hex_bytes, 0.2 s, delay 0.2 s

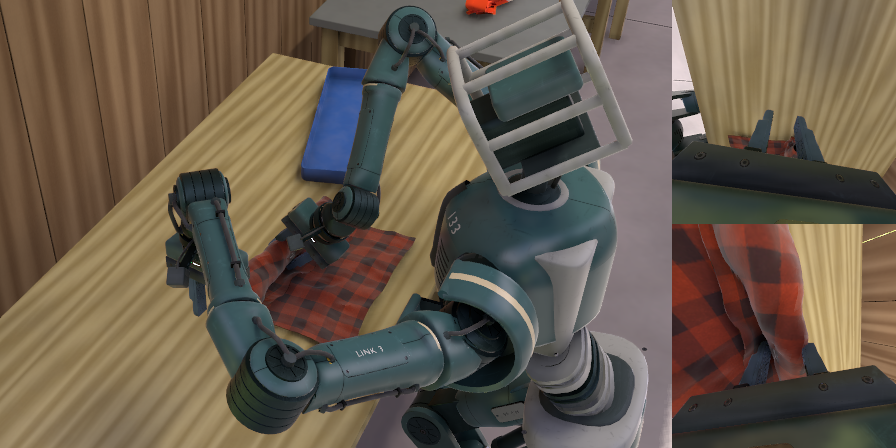R -69 1058 1257, -57 75 34, -65 -66 38, 39. L -161 928 969, -1 100 -1, -85 0 53, 30. Base. Camera 1093, 1 62 79, 100 -2 0

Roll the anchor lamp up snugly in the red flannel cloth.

8007DC7DD8008008008D0800800800800800800B94800800800
